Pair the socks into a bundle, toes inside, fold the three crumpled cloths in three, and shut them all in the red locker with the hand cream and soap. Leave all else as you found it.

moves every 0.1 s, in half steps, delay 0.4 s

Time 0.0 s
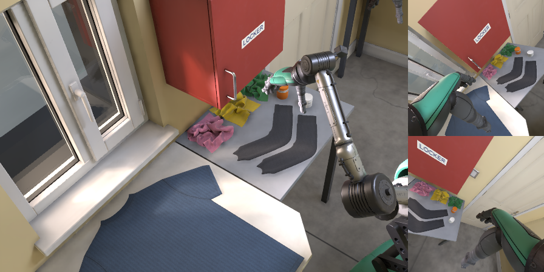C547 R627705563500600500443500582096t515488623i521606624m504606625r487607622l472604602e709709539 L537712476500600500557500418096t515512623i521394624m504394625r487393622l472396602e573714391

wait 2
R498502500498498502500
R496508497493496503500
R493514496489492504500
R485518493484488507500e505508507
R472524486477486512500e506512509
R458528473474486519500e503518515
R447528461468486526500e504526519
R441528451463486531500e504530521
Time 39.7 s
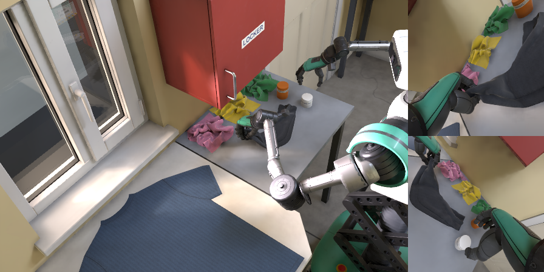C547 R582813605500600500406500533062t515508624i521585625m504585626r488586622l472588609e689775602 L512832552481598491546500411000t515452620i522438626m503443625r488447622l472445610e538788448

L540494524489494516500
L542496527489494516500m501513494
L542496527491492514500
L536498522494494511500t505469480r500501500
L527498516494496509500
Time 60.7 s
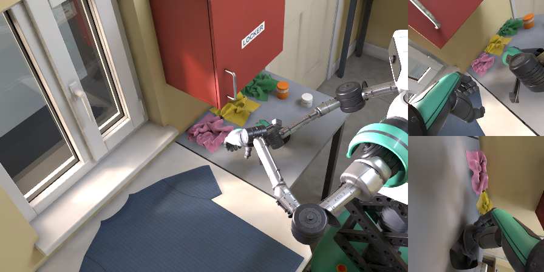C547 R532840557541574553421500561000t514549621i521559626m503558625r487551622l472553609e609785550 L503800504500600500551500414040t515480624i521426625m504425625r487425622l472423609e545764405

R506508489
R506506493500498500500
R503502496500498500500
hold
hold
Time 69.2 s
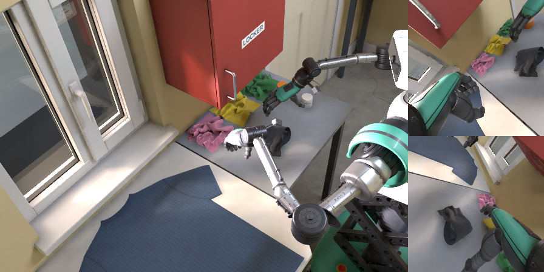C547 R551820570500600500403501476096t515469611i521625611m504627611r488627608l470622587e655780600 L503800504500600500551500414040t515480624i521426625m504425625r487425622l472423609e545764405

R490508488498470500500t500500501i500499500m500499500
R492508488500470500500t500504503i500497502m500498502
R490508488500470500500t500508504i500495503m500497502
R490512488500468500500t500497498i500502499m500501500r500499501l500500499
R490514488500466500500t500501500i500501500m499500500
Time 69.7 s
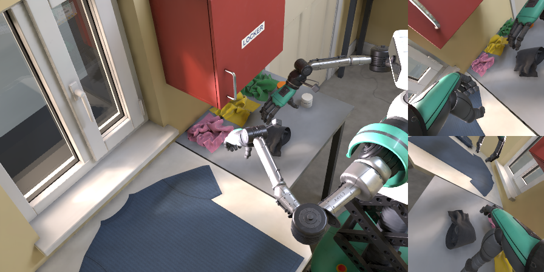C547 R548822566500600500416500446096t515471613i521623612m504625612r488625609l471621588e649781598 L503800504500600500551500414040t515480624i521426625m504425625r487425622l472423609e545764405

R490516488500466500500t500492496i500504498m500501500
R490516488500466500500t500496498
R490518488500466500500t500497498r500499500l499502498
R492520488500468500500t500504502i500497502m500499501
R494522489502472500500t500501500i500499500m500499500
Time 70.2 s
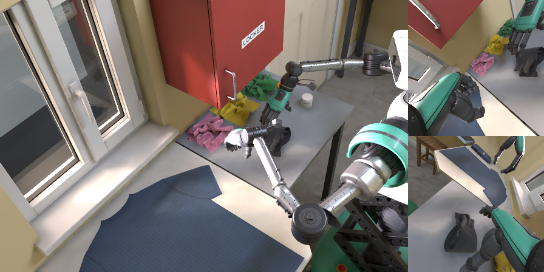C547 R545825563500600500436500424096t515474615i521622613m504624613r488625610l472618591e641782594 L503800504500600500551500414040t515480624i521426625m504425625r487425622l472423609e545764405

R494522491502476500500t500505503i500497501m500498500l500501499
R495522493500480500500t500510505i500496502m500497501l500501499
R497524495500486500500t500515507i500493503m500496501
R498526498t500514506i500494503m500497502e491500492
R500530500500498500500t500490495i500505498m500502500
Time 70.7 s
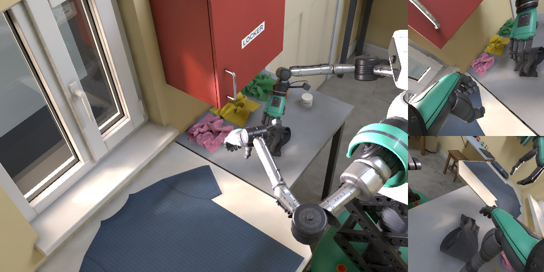C547 R543830560500600500461500408096t515473614i521621614m504623614r488623611l471618591e632783588 L503800504500600500551500414040t515480624i521426625m504425625r487425622l472423609e545764405

R500532500t500485493
R500536498
R500532500
R500526502
R500518500
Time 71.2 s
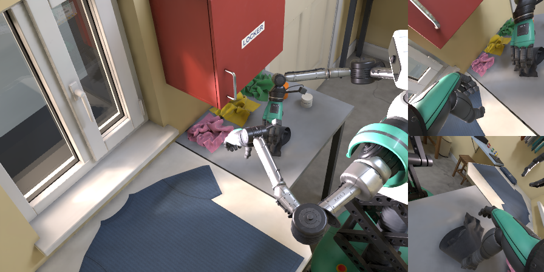C547 R542837559500600500472500404096t515486620i521616616m504620615r488623611l471619591e628783584 L503800504500600500551500414040t515480624i521426625m504425625r487425622l472423609e545764405

hold
hold
hold
hold
R500502502
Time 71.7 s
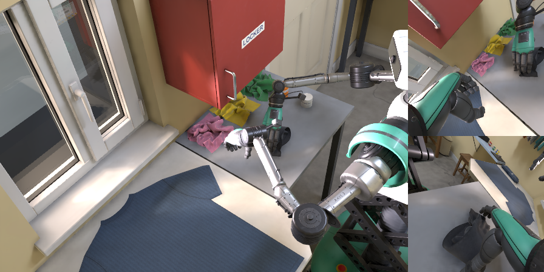C547 R542845559500600500472500404096t515471613i521622614m504622615r488623611l471619591e627786582 L503800504500600500551500414040t515480624i521426625m504425625r487425622l472423609e545764405

R502508502
R502512502
R500516502
R500516502
R500516502
R501512504
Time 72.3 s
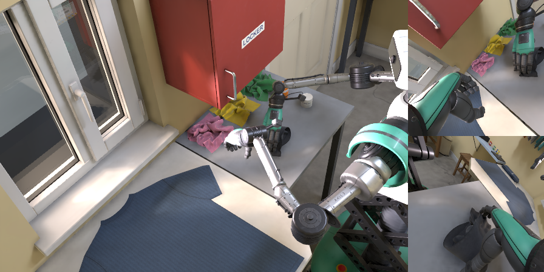C547 R542847559500600500472500404096t515471613i521622614m504622615r488623611l471619591e627787581 L503800504500600500551500414040t515480624i521426625m504425625r487425622l472423609e545764405

R502510502
hold
hold
hold
R500498500t500503501i500497502m500498502r500498502l500498502
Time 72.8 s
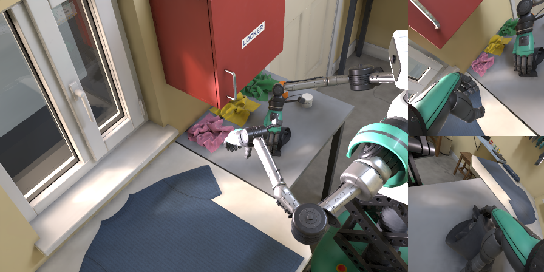C547 R542850560500600500472500404096t515471613i521622614m504622615r488623611l471619591e627788580 L503800504500600500551500414040t515480624i521426625m504425625r487425622l472423609e545764405

R500496500t500506503m500499501r500494505l501496504
R500496500t501520509i500489505m500494502
R500496500t502535511i500482507m500489503r500495504l500496503
R500494500t503539508i499480506m500488503
R502496500t502532504i499485504
R502500500t501525501i500490503m500495502r500498501l500499501
R500502500t500519500i500486505m500489506r500494503l500496504
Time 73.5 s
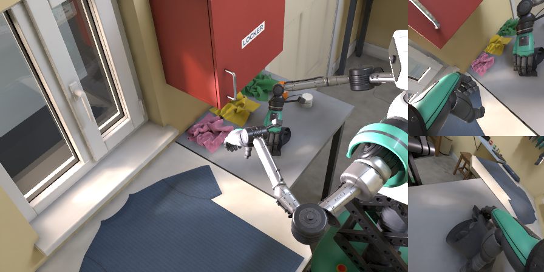C547 R542850560500600500472500404096t515478617i521619616m504621616r488619615l472615594e627788580 L503800504500600500551500414040t515480624i521426625m504425625r487425622l472423609e545764405

R500502498t500510500i500492505m500492506r500489505l500491507
R500502498t499500502i500496504m500493505r500488504l500490507
Rt500497501i500495502m500486502r500488502l501490506
R502502500t500496499i501493499m500488500r499486501l501489506
Rt500494498i501496499m500493500r499486500l501488505
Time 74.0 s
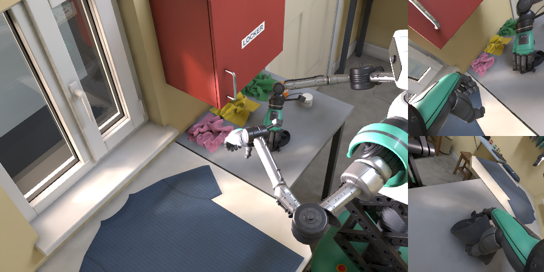C547 R542848560500600501472501404069t516517625i520596624m504607620r488615617l472612597e627787580 L504800504500600500551500414040t515480624i521426625m504425625r487425622l472423609e545764405

Rt500491499i501499499
Rt500496499i500497499m500497500r500493500l500494502
Rt500494500i500501500m500501500r500500501l500501500
Rt500485500i500509501m500509501r500508501l499509497
R500502502t500478498i500517499m500515500r500516500l500513494
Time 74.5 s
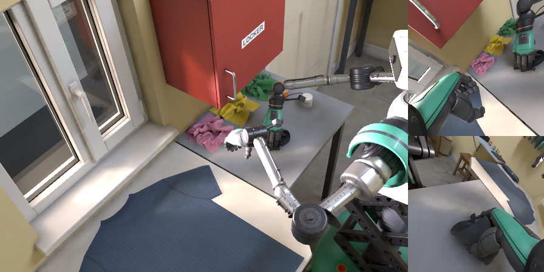C547 R542848560500600499472499404058t516517625i521588626m504591625r487594622l472595607e627787581 L503800504500600500551500414040t515480624i521426625m504425625r487425622l472423609e545764405

Rt500482498i500515498m500514500r501512499l500509496
Ri500511497m500510499r500509499l500507496
Rm500507499
hold
Rt500501500i500498501m500499500r500498500
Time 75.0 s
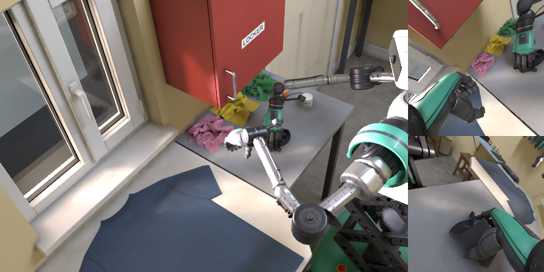C547 R542848560500600500472499404085t515498625i521597627m504598626r487597622l472597606e627787581 L503800504500600500551500414040t515480624i521426625m504425625r487425622l472423609e545764405

Rt500507502i500496502r500495500l500497502
Rt500524504i500487503m500492501
Rt501541503i500477504m500485502r500495500l500495503
Rt501537501i500480503m500486501r500496500l500496502
R502502502t501523499i500487501r500496500l500496502
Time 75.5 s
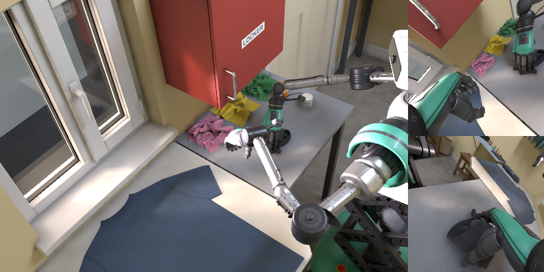C547 R542848560500600500472500404096t515489623i521605624m504608624r487604621l472604602e627787581 L503800504500600500551500414040t515480624i521426625m504425625r487425622l472423609e545764405

Rt501520494i500481496m500482499r500495500l500496502
Rt502520489i500477492m500476497r500490500l500492503
R501506504t501512493i500484495m500480498r500489500l500492503
Rt500495499i500498498m500496500r500494500l500495502
Rt499475504i500516501m500514501r500503500l500502499
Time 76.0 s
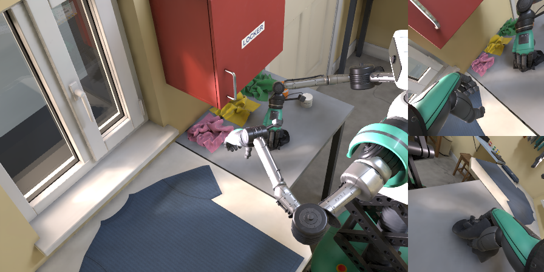C547 R542848560500600499472499404042t516529627i521581629m504592626r487597621l472598606e627787581 L503800504500600500551500414040t515480624i521426625m504425625r487425622l472423609e545764405

Rt498464503i500525501m500521501r500508500l500506498
Rt499466501i500526500m500520500
Rt499479499i500520498m500515499
Rt500492500i500512498m500509500l500502499
Rt500499500i500507498m500506500
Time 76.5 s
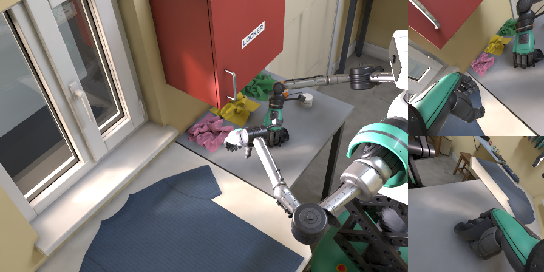C547 R542848561500600500472500404038t516525624i521575626m504580625r487590621l472591609e627787581 L503800504500600500551500414040t515480624i521426625m504425625r487425622l472423609e545764405

Rt500504500i500497500m500498500r500498500l500498501
R502500500t500508501i500492502m500497501r500496500l500498501
Rt501524500i500483502m500491500
Rt502539495i500476501m500486500r500496500l500498501
Rr500497500l500497501
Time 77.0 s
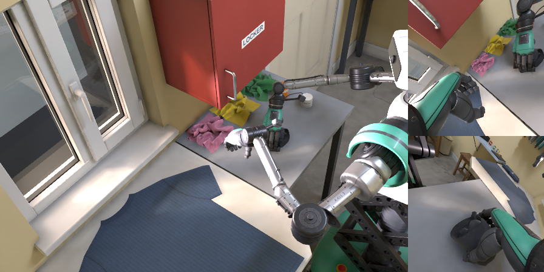C547 R542848561500600500472500404087t515498624i521601624m504599625r487595621l472594607e627787581 L503800504500600500551500414040t515480624i521426625m504425625r487425622l472423609e545764405

R500502502t502525492i500480497m500484499r500492500l500493501
Rt501509497i500485497m500485499r500488500l500488501
R502502502t500501500i500490498m500490499r500490500l500491500
R502500502t499487504i500503501m500501501r500498500l500499500
Rt499474504i500513501m500511501r500506500l501505500
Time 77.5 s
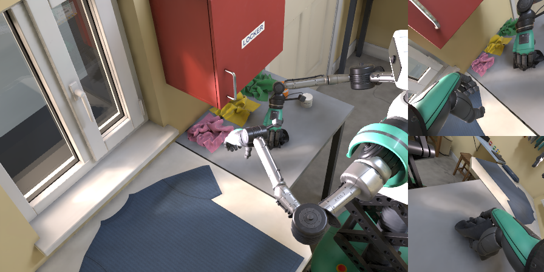C547 R542848560500600500472500404030t516536621i521577626m504584625r487589621l472590609e627787581 L503800504500600500551500414040t515480624i521426625m504425625r487425622l472423609e545764405

Rt499472503i500516501m500513501r500508500l501506500
Rt500478501i500515500m500511500
Rt500490500i500511500m500508500l500502500
Ri500507500l499503500
hold
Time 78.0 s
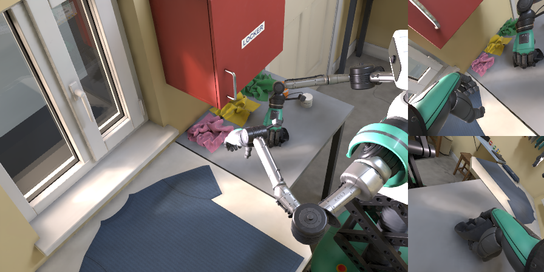C547 R542848561500600500472500404042t515522624i521577625m504580625r487583621l473585610e627787581 L503800504500600500551500414040t515480624i521426625m504425625r487425622l472423609e545764405

R500500500t500503500i500501500m500501500r500497500l500497500
Rt500515499i500492500m500496500
R500500502t502531496i499483500m500491500
Rt503543489i499475498m501486499r500498500
Rt503535488i499477496m501485498r500494500l500495500
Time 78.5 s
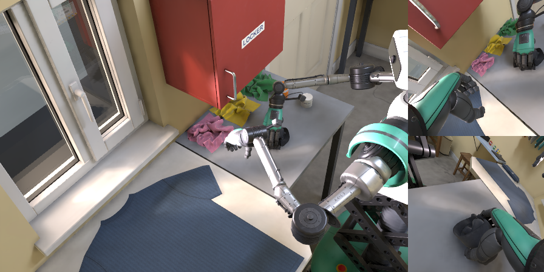C547 R542848561500600500472500404068t515507624i521591625m504589625r487587621l472589609e627787581 L503800504500600500551500414040t515480624i521426625m504425625r487425622l472423609e545764405

Rt501518493i500484496m500487498r500489500l500489500
R502500502t501506498i500490498m500492499l500491500
R502500502t500492503i500498500m500499500r500497500l500498500
Rt499478505i500506501m500505501r500503500l500504500
Rt498474505i500508501m500506501r500505500l500505500
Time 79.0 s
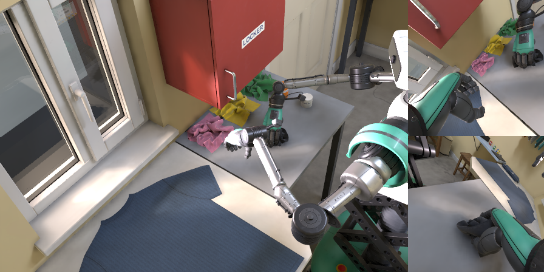C547 R542848561500600500472500404014t517544617i520571624m504575624r487581621l473582610e627787581 L503800504500600500551500414040t515480624i521426625m504425625r487425622l472423609e545764405

Rt498476504i501509501m500506502
Rt499487502i501507501m500503501
Rt500497501
Ri500503500
Rt500504499i499500500r500496500l500496500
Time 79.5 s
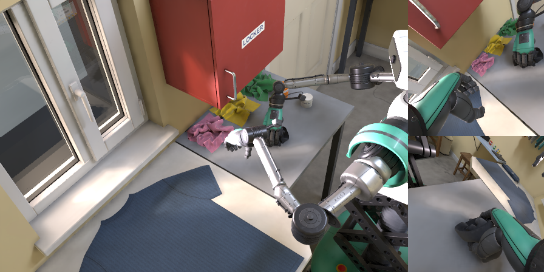C547 R542848562500600500472500404040t515521624i521575625m504577624r487578621l473580610e628787581 L503800504500600500551500414040t515480624i521426625m504425625r487425622l472423609e545764405

R500502502t501514498i500493500m500497500r500495500l500495500
Rt502527494i500486498m500493499r500495500
R501502504t504539486i500478495m500488497r500497500
Rt504537483i499477493m500486496r500495500l500495500
R502500502t502523490i499483495m500489497r500493500l500493500
Rt501511497i499488498m500493500r500493500l500493500
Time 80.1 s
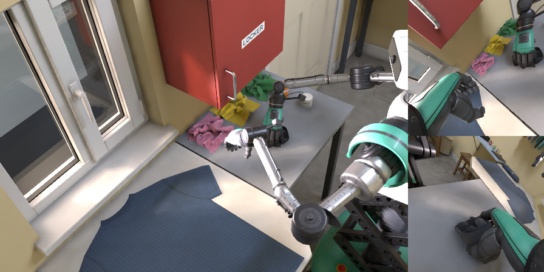C547 R542848562500600500472500404046t515518624i521579626m504578625r487576621l473577610e627787581 L503800504500600500551500414040t515480624i521426625m504425625r487425622l472423609e545764405

Rt500504500i500491499m500495500r500495500l500495500
R500500502t500499502i500494500m500496501r500495500l500496500
R500500502t499493503i500498500m500498500r500495500l500496500
Rt499489504i500501501m500500501l500496500
Rr500497500
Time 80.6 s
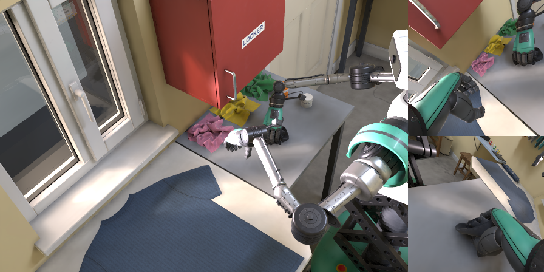C547 R543848562500600500472500404009t517543619i521567624m504568623r487568622l472570610e628787581 L503800504500600500551500414040t515480624i521426625m504425625r487425622l472423609e545764405

hold
Rt499500500m500499500r500498500l500499500
Ri500499500
R500494500500502500500
R502484500
